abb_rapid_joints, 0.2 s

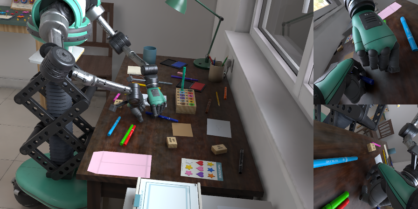R joints 42 70 -69 104 112 -44 -117, 396 -215 1, 40 17 -90, -42 91 -2, 10, tips 18 29 107, 17 65 108, 6 43 74, -10 40 66, -22 39 60. L joints 47 2 -68 72 40 -51 -6, 454 -174 -8, 3 -1 -100, -42 91 -2, 0, tips 7 -39 103, 20 -54 103, 7 -45 62, -10 -43 56, -22 -41 51. Torso joints 260. Base. Camera 477 -1621 780, -1 90 -44, 100 5 8
T_ROB_R: MoveAbsJ [41.7,70.3,-68.6,103.9,112.3,-44.1,-116.8], vmax, fine, tool0;
T_ROB_R: g_MoveTo 9.6;
T_ROB_R: Set_thumb [17.6,29.5,106.5];
T_ROB_R: Set_index [17.4,64.9,108.4];
T_ROB_R: Set_middle [6.4,43.3,73.8];
T_ROB_R: Set_ring [-9.7,40.4,65.9];
T_ROB_R: Set_little [-21.6,39.2,59.8];
T_ROB_L: MoveAbsJ [47.1,2.0,-67.8,72.0,40.5,-51.0,-5.9], vmax, fine, tool0;
T_ROB_L: g_MoveTo 0.0;
T_ROB_L: Set_thumb [6.7,-39.3,102.7];
T_ROB_L: Set_index [19.7,-53.6,103.3];
T_ROB_L: Set_middle [6.6,-44.7,62.4];
T_ROB_L: Set_ring [-10.3,-43.0,55.8];
T_ROB_L: Set_little [-21.8,-41.4,51.2];
Set_torso [259.9];
Set_base [0.0,0.0,0.0];

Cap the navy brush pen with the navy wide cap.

T_ROB_R: MoveAbsJ [41.7,70.2,-68.5,103.7,112.4,-44.3,-116.9], vmax, fine, tool0;
T_ROB_R: g_MoveTo 9.8;
T_ROB_R: Set_thumb [17.4,28.5,106.4];
T_ROB_R: Set_index [17.0,64.9,107.9];
T_ROB_R: Set_middle [6.4,43.3,73.9];
T_ROB_R: Set_ring [-9.8,40.5,65.5];
T_ROB_R: Set_little [-21.5,39.1,59.6];
T_ROB_L: MoveAbsJ [46.8,1.7,-68.4,71.0,40.2,-51.0,-6.1], vmax, fine, tool0;
T_ROB_L: Set_thumb [14.3,-50.3,97.2];
T_ROB_L: Set_index [21.7,-44.6,98.8];
T_ROB_L: Set_ring [-10.4,-43.2,55.3];
T_ROB_L: Set_little [-21.0,-40.7,51.8];
